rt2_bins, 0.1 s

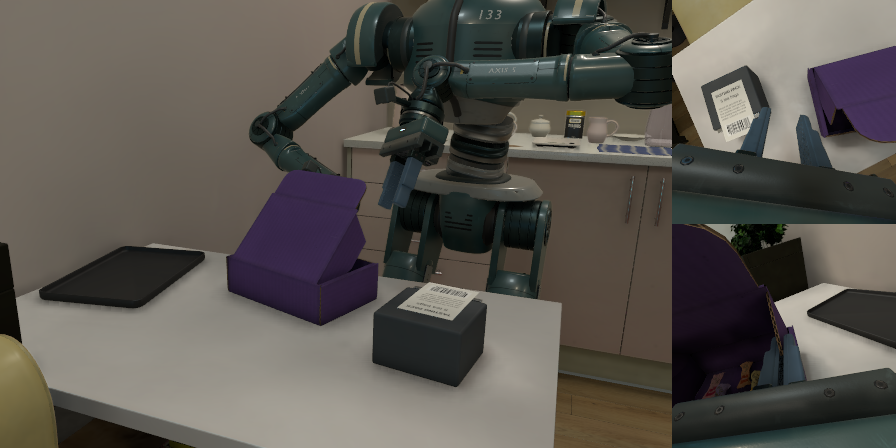R 445 -214 96, 97 -18 -13, -19 -98 -4, 2. L 476 42 190, 54 -6 -84, -52 -81 -27, 32. Base. Camera 1249 403 377, -83 -50 -26, -52 86 1

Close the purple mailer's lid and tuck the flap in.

0 128 128 128 128 128 128 247 130 124 132 133 136 117 98 128 128 128
